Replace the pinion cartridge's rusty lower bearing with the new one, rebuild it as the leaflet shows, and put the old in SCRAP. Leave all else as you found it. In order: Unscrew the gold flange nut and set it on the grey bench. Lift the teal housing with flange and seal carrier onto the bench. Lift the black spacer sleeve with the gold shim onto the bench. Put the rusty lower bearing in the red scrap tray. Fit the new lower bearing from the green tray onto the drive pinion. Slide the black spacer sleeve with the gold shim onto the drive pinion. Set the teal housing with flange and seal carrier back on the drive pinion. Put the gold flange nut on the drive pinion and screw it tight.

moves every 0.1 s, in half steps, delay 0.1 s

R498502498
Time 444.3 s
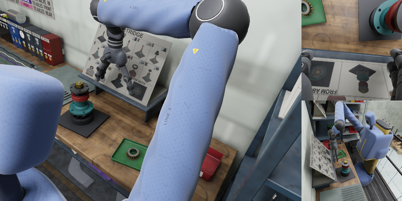C537 R473631446500600500415500553152t500408677i515590678m485590678e538533355

R498498500
R498490500e496488500
R496478498e496474502
R496466498e498462502
R496456498e496458502
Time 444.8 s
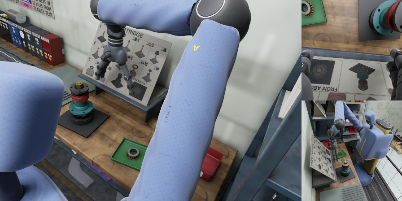C537 R473629446500600500415500553152t500408677i515590678m485590678e538531355

R498448500e494454498
R498450500e494454498
R498456498e496456500
R496460498e496458502
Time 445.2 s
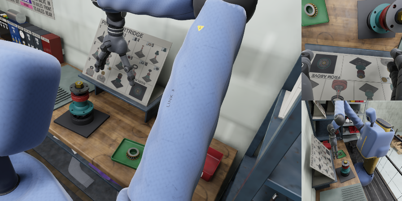C537 R473618446500600500415500553152t500408677i515590678m485590678e538521355

R496460498e496458502
R498462498e498458502
R498460498e498458502
R498458498e496458502
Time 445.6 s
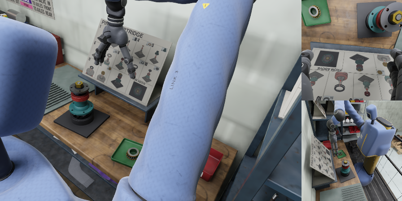C537 R473608446500600500415500553152t500408677i515590678m485590678e538510355

R496458500e496458500
R496462500e496458502
R496460498e496458502
R498460498e498458502
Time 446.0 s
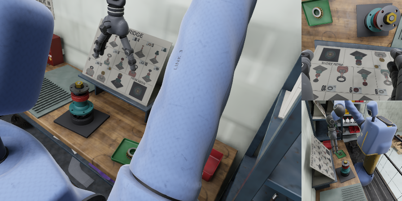C537 R473599446500600500415500553152t500408677i515590678m485590678e538501355

R498460498e498458502
R498460498e498456502
R496458498e496456502
R496462500e498458502
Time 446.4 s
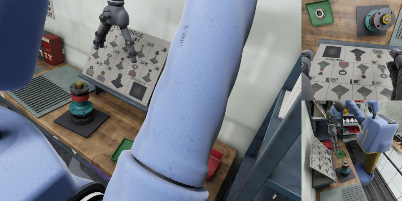C537 R473590446500600500415500553152t500408677i515590678m485590678e538492355

R496472500e500464506
R498484498e500476506
hold
hold
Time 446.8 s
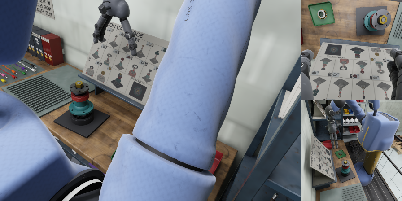C537 R473585446500600500415500553152t500408677i515590678m485590678e538487356

hold
hold
hold
B500502498
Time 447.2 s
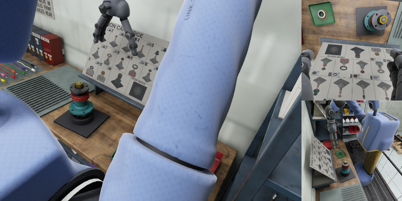C537 R473585446500600500415500553152t500408677i515590678m485590678e538487355

B499512492
B499527483
B499542474
B499552467
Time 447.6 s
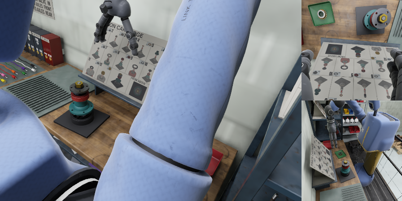C537 R473585447500600500416499555152t500408677i515590678m485590678e535487356

B499556464
B499555465
B499548470
B499536477
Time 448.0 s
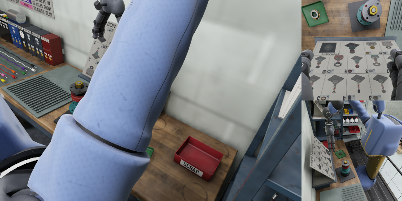C537 R468585457500600500423500564152t500408677i515590678m485590678e521487358

B499521487
B499511493
B497515490
B494529481
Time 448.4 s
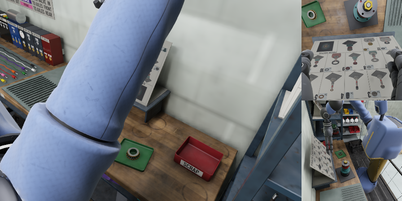C537 R468585460500600500425500566152t500408677i515590678m485590678e518487359

B491543472
B490552467
B490555465
B490553466
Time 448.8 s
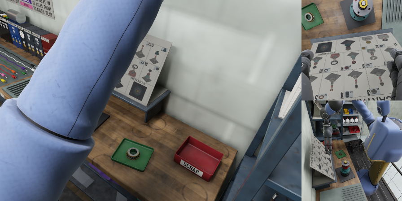C537 R465585464500600500430500572152t500408677i515590678m485590678e506487361

B491545470
B494532479
B497517489
B497510493
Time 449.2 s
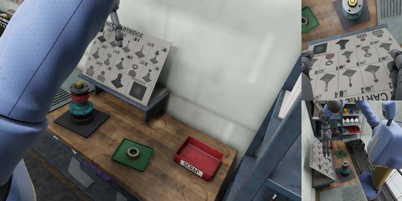C537 R462585469500600500437500577152t500408677i515590678m485590678e495487361

B493517489
B488531479
B483543471
B481550466
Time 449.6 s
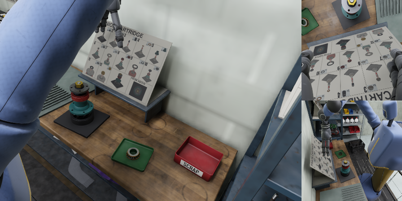C537 R463585469499600501440499580152t500408677i515590678m485590678e489487361

B480553465
B481549467
B485540473
B490527481
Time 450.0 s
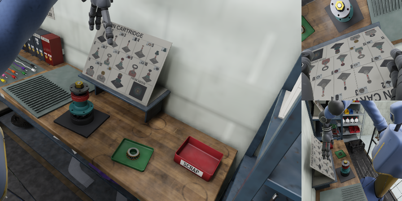C537 R454585474501600500448500585152t500408677i515590678m485590678e473487362

B495513491
B494510493
R500500494 B488519486
B481532476
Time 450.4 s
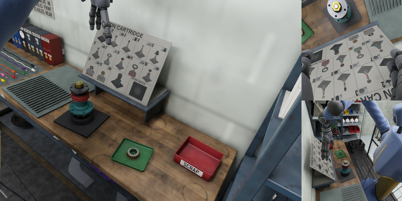C537 R454585474500600500451500587152t500408677i515590678m485590678e467487363

B475542469
B472548465
B472549464
B475544467
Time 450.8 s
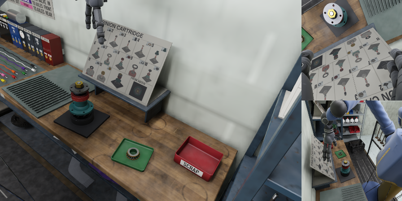C537 R446585475500600500459500591152t500408677i515590678m485590678e451487363

B480534475
B488520485
hold
hold
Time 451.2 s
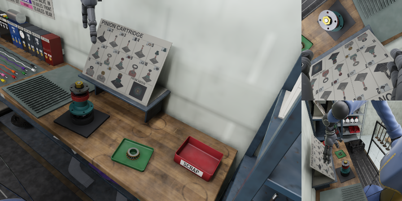C537 R442585476500600500466500594152t500408677i515590678m485590678e438487363

hold
hold
hold
hold
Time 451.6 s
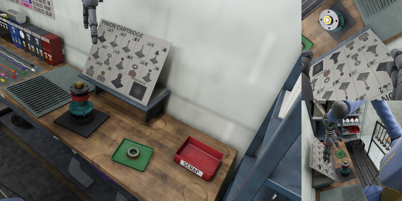C537 R443585475500600500466500594152t500408677i515590678m485590678e438487363

hold
hold
R491522476500506500500t500502500i500498500m500498500
R484546449500512500500t500511500i500489500m500489500
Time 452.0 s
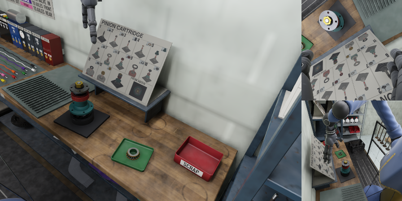C537 R442585475500600500466500594152t500408677i515590678m485590678e438487363

R478566425500516500500t500512500i500488500m500488500
R476574413500518500500t500510499i500489499m500489499e559530433
R474580407500518502500t500508499i500490499m500490499e557532431
R472582409498520502500t500506500i500489500m500489500
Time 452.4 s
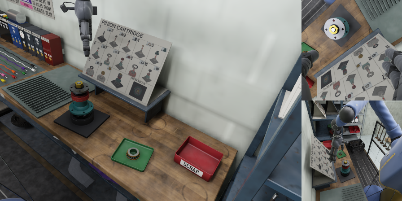C537 R438599459501600501478500598132t500422677i515576678m485576678e452494348

R476586423498520502500t500506500i500488500m500488500
R481588443498516500500t500507500i500488500m500488500
R486578467498510500500t500507500i500488500m500488500e533538488
R491562486498506500500t500508500i500488500m500488500e522528499
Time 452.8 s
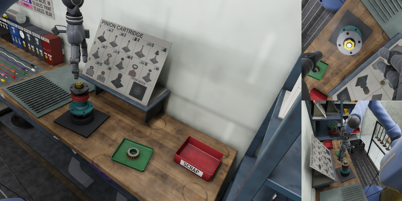C537 R435615445500600500490500599112t500429677i515563678m485563678e460501341

R496534496t500508500i500488500m500488500e512516499
R496512500t500509500i500488500m500488500e504506498
Rt500509500i500488500m500488500e500498496
Rt500510500i500488500m500488500
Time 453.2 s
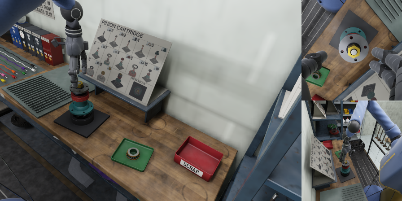C537 R434623443500600500492500600087t500439677i515549678m485549678e463505342

Rt500510500i500488500m500488500
Rt500511500i500495500m500495500
R496504502t500512500i500495500m500495500
R494504504t500512500i500496500m500496500
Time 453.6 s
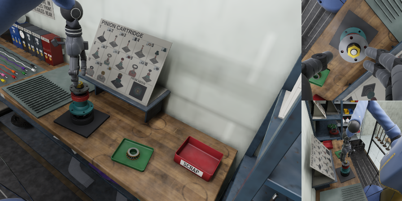C537 R434623443500600500492500600060t500453677i515536678m485536678e463505342

Rt500512500
Rt500507499i500493499m500493499
Rt500502500i500499500m500499500
Rt500501500i500501500m500501500
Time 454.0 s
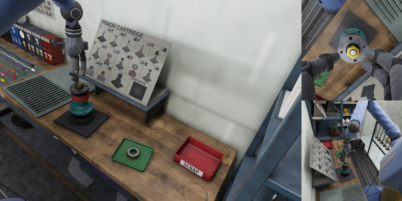C537 R434623443500600500492500600042t500465676i515530678m485530678e463505342

R496510502t500501500
R496526502
R498540502
R498540502
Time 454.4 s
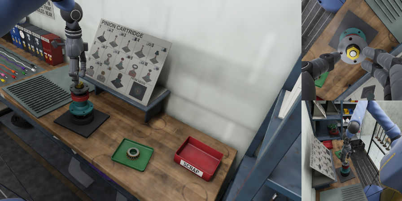C537 R434625443500600500492500600043t500466676i515532678m485532678e464507343

R498530502
R496516502
hold
hold
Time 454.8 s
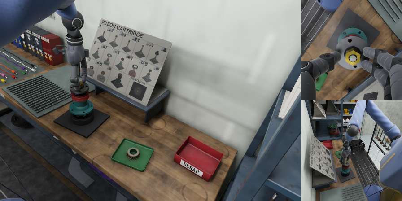C537 R434632443500600500492500600043t500466676i515532678m485532678e466510345

R498500500t500507500i500493500m500493500
Rt500512500i500488500m500488500
Rt500512500i500488500m500488500
Rt500503499i500498499m500498499
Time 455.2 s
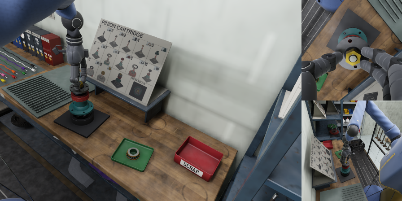C537 R434631443500600500492500600032t500472676i515526678m485526678e466510345

Rt500510495i500492496m500491496
Rt500523489i500482492m500481492
Rt500531484i500475489m500474489
hold
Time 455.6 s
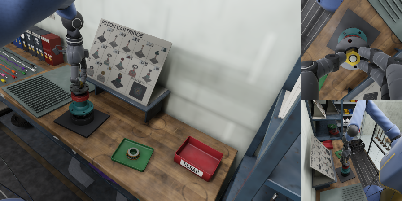C537 R434632443500600500492500600021t500478675i515522677m485523677e466511345

Rt500531484i500475490m500473489
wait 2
R498498502500500500500
hold
R498496502e496490496
hold
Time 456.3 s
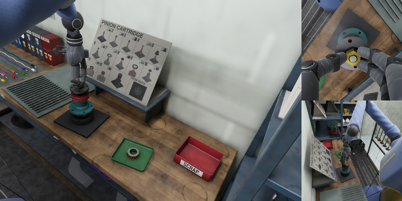C537 R434632443500600500492500600019t500479674i515520676m485522677e466510345

hold
hold
R498496502500476500500
R498496502500450500500
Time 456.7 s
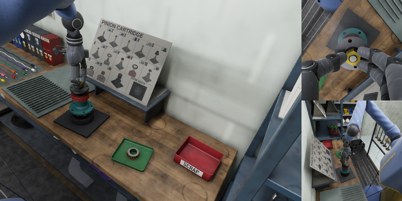C537 R434632443500600500492500600019t500479675i515520676m485522677e466510345

R498496502500426500500e484478497
R498496502500410500500
R498496502500402500500e478470499
R498494502500400500500
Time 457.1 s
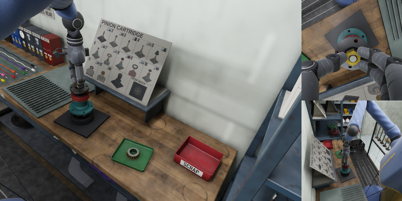C537 R434632443500600500447500585019t500479675i515520676m485522677e464507345

R498494502500400500500
R498494502500402500500e478472499
R498494502502402500500
R496494502502402500500e474470499
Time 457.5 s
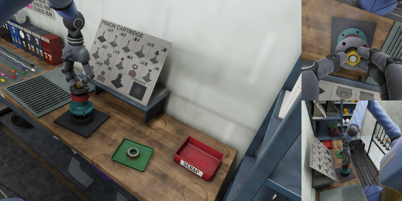C537 R435632443500600500404500528019t500479675i515520677m485522677e460502346

R496494502500402500500
R496494502500402498500e472470505
R496494502502402500500
R496494502502402500500e472472501
